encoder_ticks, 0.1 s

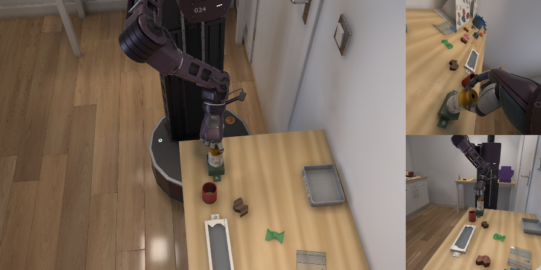R joints 104 20 -140 116 47 -68 139, 471 -102 121, -1 0 -100, 91 -42 -1, 6, tips 7 25 103, 26 51 104, 5 37 55, -8 34 50, -17 33 45. Torso joints 732. Base. Camera 1115 -356 1146, -55 18 -81, 33 94 -1
3226,2278,453,3369,2583,1277,3627,6,7,25,103,26,51,104,5,37,55,-8,34,50,-17,33,45,732,0,0,2048

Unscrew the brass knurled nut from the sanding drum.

3196,2432,493,3403,2397,1427,3311,0,19,52,92,17,32,95,5,37,54,-8,34,49,-18,34,43,731,0,0,2048
